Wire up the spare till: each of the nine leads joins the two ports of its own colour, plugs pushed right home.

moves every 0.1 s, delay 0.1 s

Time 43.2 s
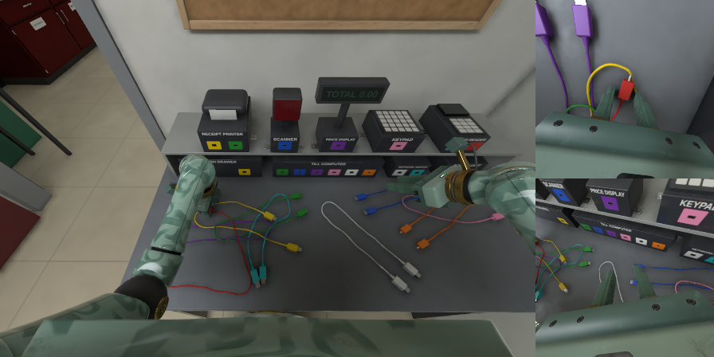C553 R586608326464573558585500552034e623586227 L454654330491600501512500599034e445608259 E500553

L502471500500500500500
L501466499
L501468499
L501475500500500500500
L500485500
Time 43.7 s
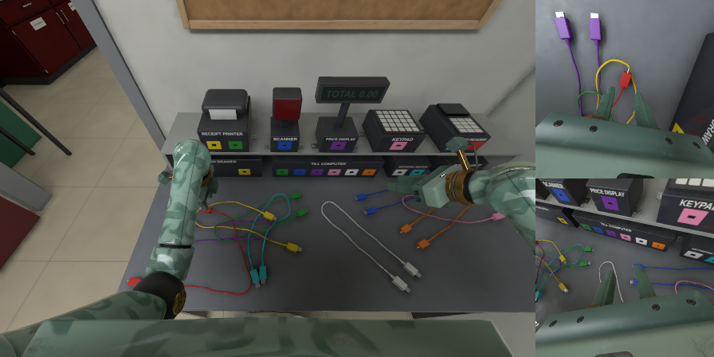C553 R586608326464573558585500552034e624585227 L455640330492600501511500599034e454606261 E500553

hold
L500498499
hold
hold
L496499498500505502500
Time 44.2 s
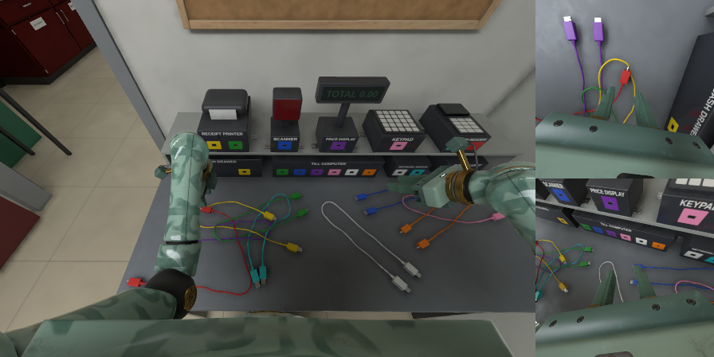C553 R586608326464573558585500552034e624585227 L455636329491600501511500599034e458605262 E500553

L491498496501511504500e488504495
L486496493502519507500e478507490
L481495490503526509500e469510485
L479494489504530510500e459510482
L480494490505532510500e448507481
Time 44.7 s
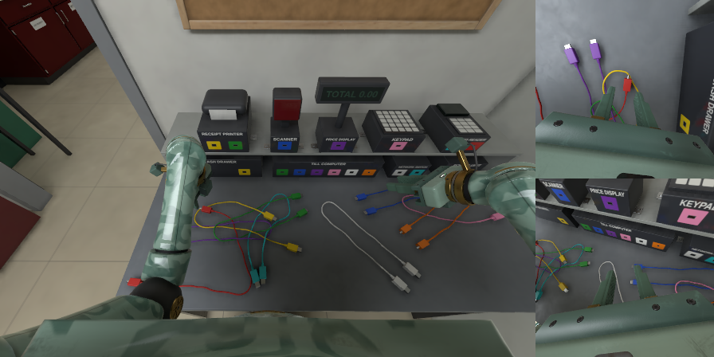C553 R586608326464573558585500552034e623586227 L449635327483598507536500593034e450608258 E500553

L483494491506533509500
L486495492507534508500
L491496494507534506500
L496496496506534504500e440482489
L501496498505534502500e447479492
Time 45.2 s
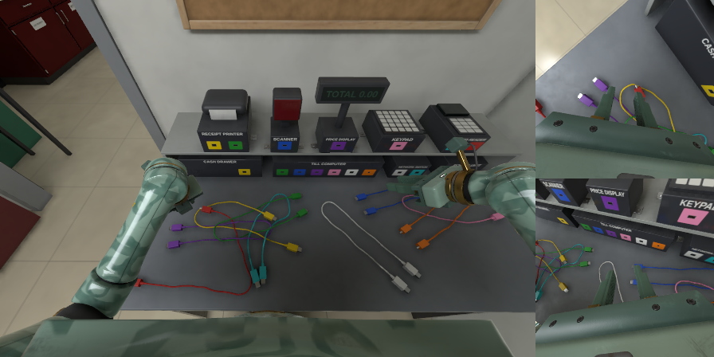C553 R586608326464573558585500552034e623586227 L441632323479593531584500555034e419607248 E500553

L506497499505535501500e455479493
L510497499505535500500e463480494
L513497499504535500500e470480496
L516498499503535499500
L518498499502534499500
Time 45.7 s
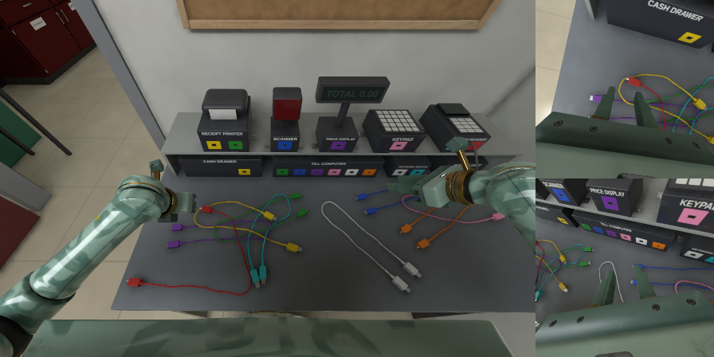C553 R586608326464573558585500552034e624585227 L445630321502589545600501493034e397597245 E500553

L521499499501535499500
R500500500 L523500498500535499500
L525500497500535500500
L527501495500535500500
L530502494499535501500
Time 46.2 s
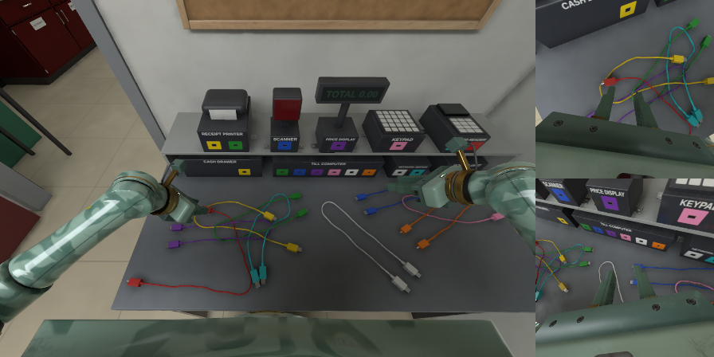C553 R586608326464573558585500552034e623586227 L457630320530589535575500434034e391590250 E500553

L532503495498535503500
L535504498498535504500e526505533
L539505501498535505500e534506537
L543507503499535507500
L545508507500534509500
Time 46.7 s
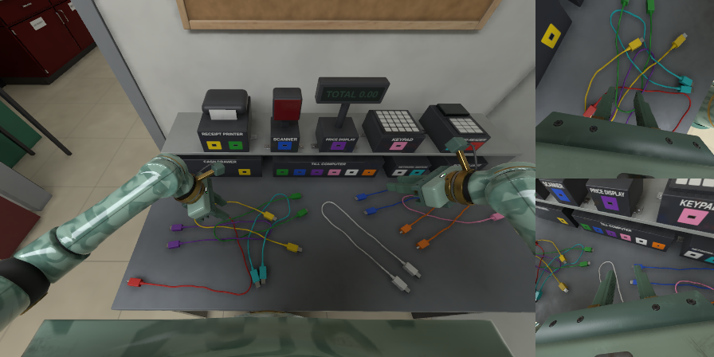C553 R586608326464573558585500552034e623586227 L475633318540591508520499402034e401591265 E500553

L546509511501532510500
L545510512503531510500
L540514511503527508500
L532517510503521506500
L519516507503512504500
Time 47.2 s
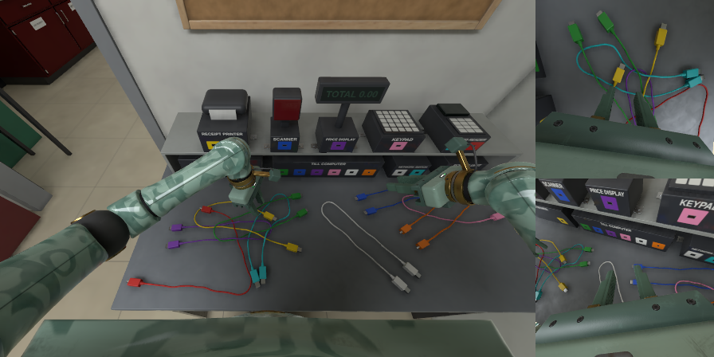C553 R586609326464573558585500552034e623586227 L498639323523597490462499407034e429589285 E500553

L508512503502505502500
L502507501
L500502500
hold
hold
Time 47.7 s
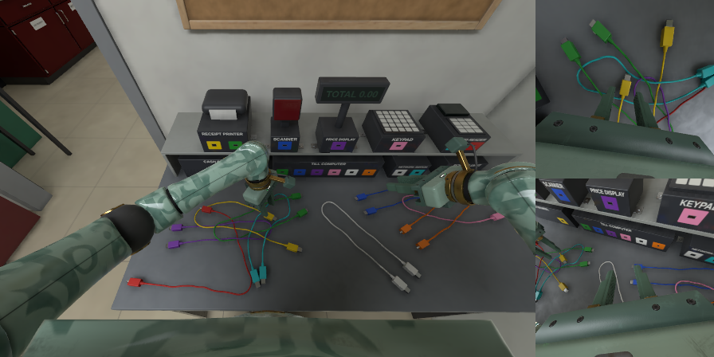C553 R586608326464573558585500552034e623586227 L504644325518598489451499413034e438589287 E500553

hold
hold
L501505499500500499495
L501510498
L501516497
L501520497
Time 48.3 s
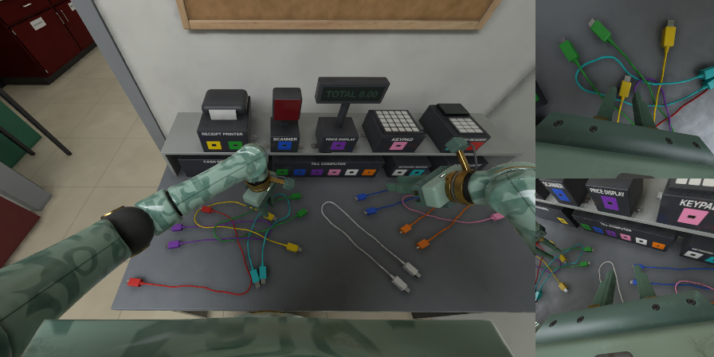C553 R586608326464573558585500552034e623586227 L504646325519598489451500413029e437590286 E500553

L501518498
L500511500
L500505500
hold
hold
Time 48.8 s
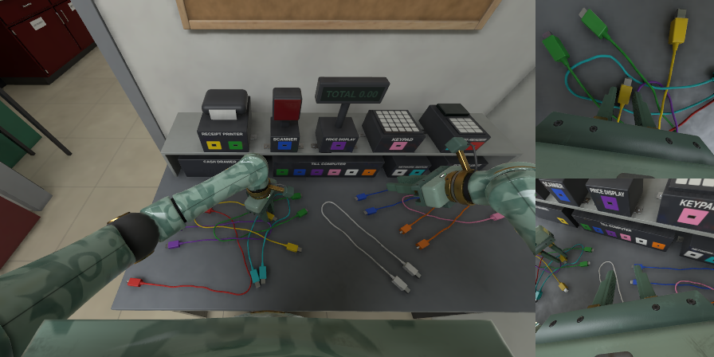C553 R586608326464573558585500552034e623586227 L504654324518598489451500413029e439592284 E500553

L500499500500500500471
hold
hold
hold
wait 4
L499495500500499500500
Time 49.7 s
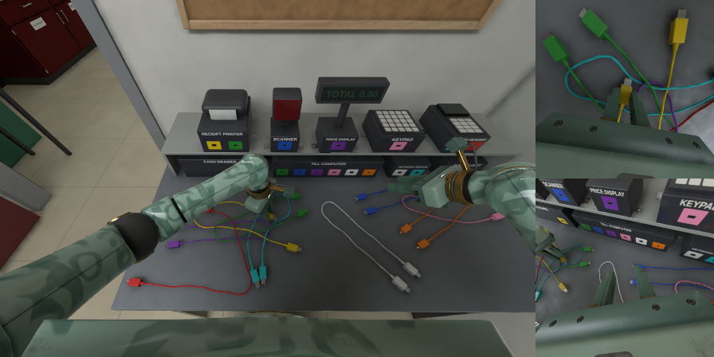C553 R586608326464573558585500552034e623586227 L504654324518598489451500413018e439592284 E500553

L497489502500497500500
L492483510500492500500
L486481519500485500500
L479487529500477500500
L474497534500472500500
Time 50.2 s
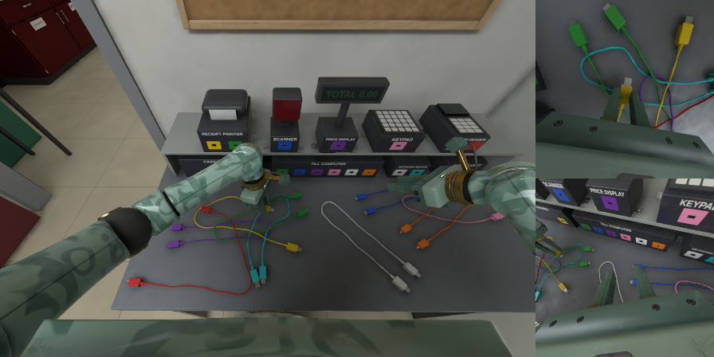C553 R586608326464573558585500552034e623586227 L500647330520598493466500406018e436590286 E500553

L473508533500472500500
L477515529501476500507
L485517520501483500500
L491515512501490500515
L496507505501495500500
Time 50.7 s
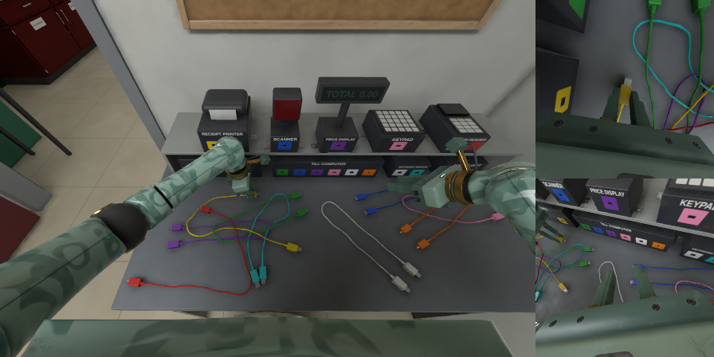C553 R586608326464573558585500552034e623586227 L489653344521598501507499400031e434588287 E500553

L498499502
L497487500
L496476499500500500500
L495468499
L496465499
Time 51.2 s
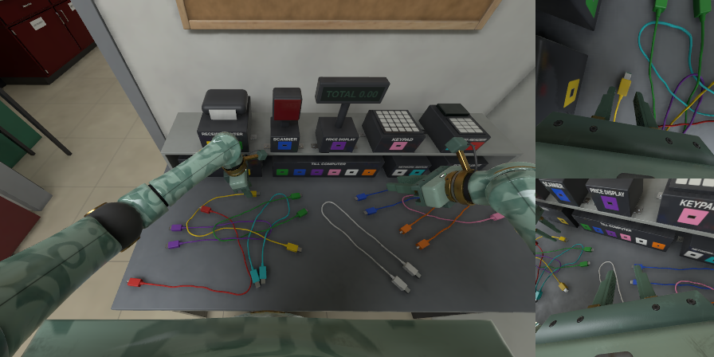C553 R586608326464573558585500552034e623586227 L487647345521598503510500401033e432588287 E500553

L498471499e495495504
L499481499
L501491499
hold
hold
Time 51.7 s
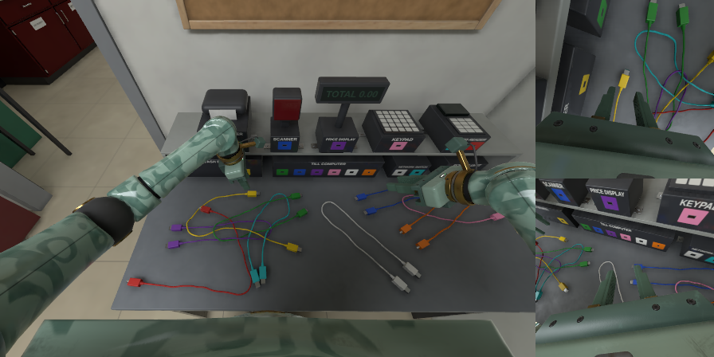C553 R586608326464573558585500552034e623586227 L486636345521598503510500401033e429585289 E500553

L500500499
L500499498
L500499493
L500499486
L499498475
L499495466
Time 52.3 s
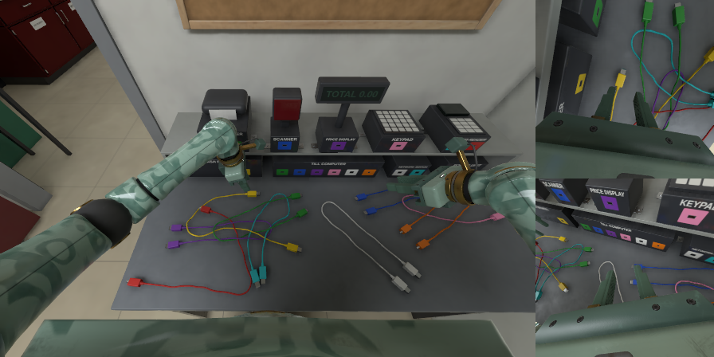C553 R586608326464573558585500552034e623586227 L486636342521598503510500401033e427586287 E500553

L499493462499500500500
L499492462
L500492471
L500495481
L500497491
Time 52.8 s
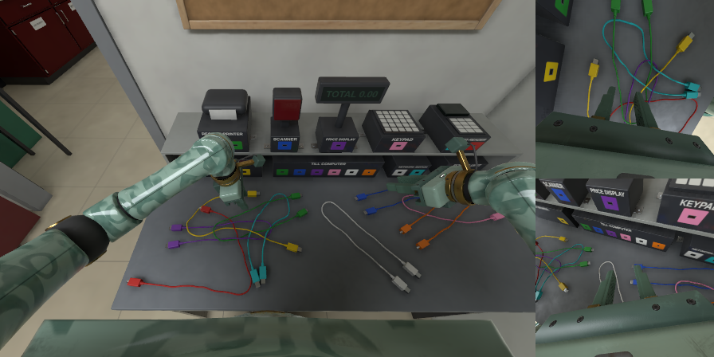C553 R586608326464573558585500552034e623586227 L486632325521598503511500401033e417589281 E500553

L500499497
hold
hold
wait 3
L500499501
hold
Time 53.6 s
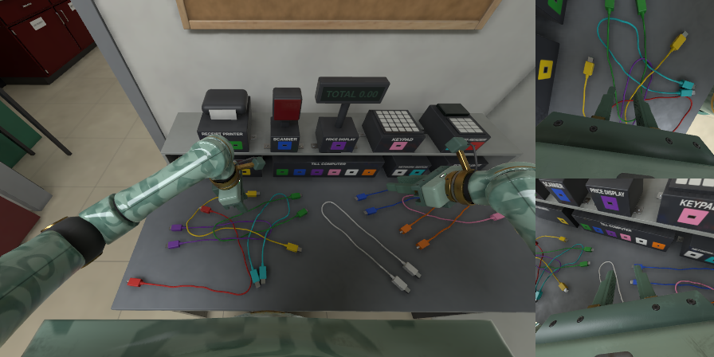C553 R586608326464573558585500552034e623586227 L486631323521598502510500401033e416589281 E500553

hold
hold
B501498500
B501492500
B500483500
B499474500
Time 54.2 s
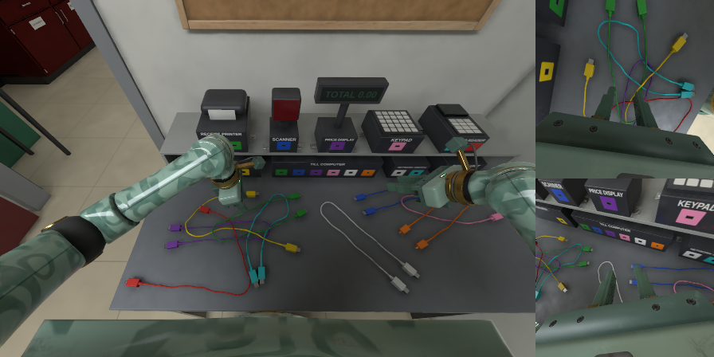C553 R586608326464573558585500552034e623586226 L487631323521598502510500401033e417589281 E500553

B499467500
B500460500
B500455501
B500451501
B500449500
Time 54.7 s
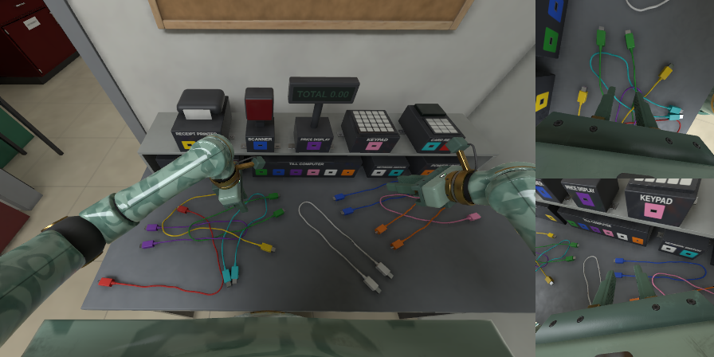C553 R586608326464573558585500552034e621586226 L486631323521598502510500401033e414589281 E500553

B500449500
B499450500
B499453500
B500457500
B500464500
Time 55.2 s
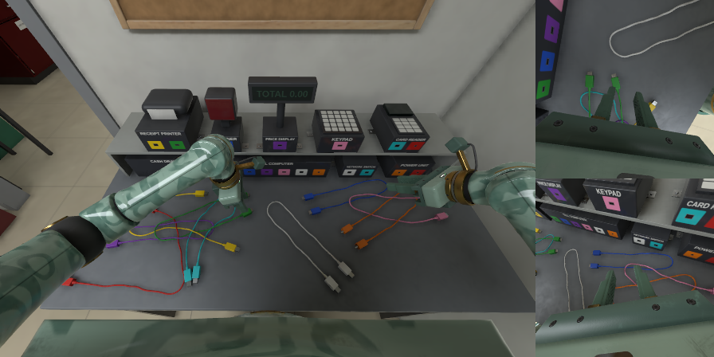C553 R586608326464573558585500552034e621586227 L486631323521598502510500401033e414589281 E500553

B500471500
B500479500
B500487500
hold
hold
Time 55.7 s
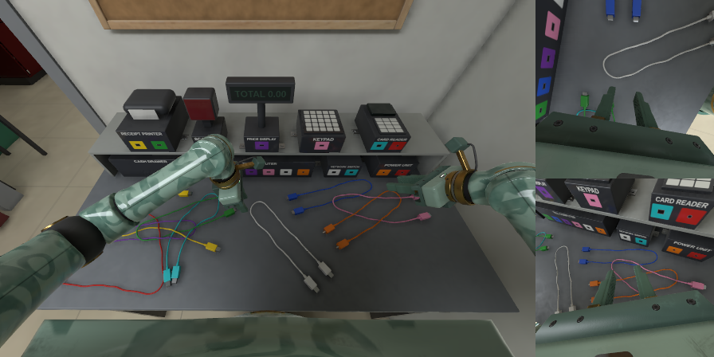C553 R586609326464573558585500552034e623586227 L486631323521598502510500401033e416589281 E500553

hold
hold
hold
hold
hold
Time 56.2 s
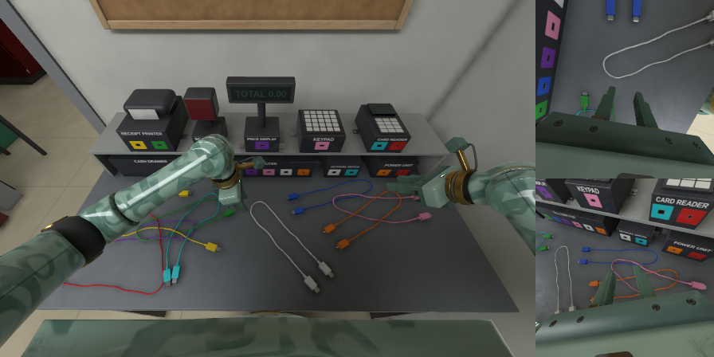C553 R586608326464573558585500552034e623586227 L486631323521598502510500401033e416589281 E500553

L492501498500499501500
L484503498500497503500
L474506506499495505500
L468509518499494506500
L470510534499495506500
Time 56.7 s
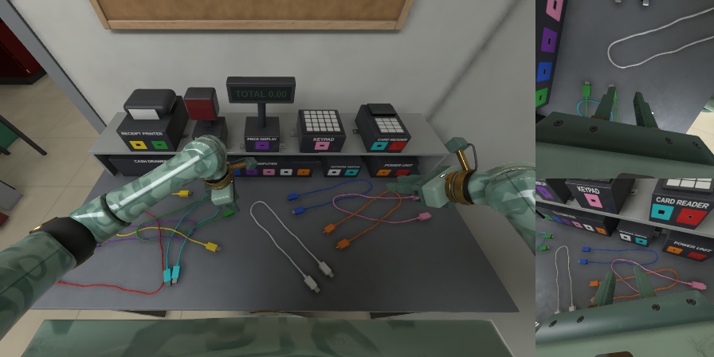C553 R586608326464573558585500552034e623586227 L478633325516599502516500401033e413588280 E500553

L476512544499496505500
L483515543500497503500
L488518535501497502500
L492516522
L497513510
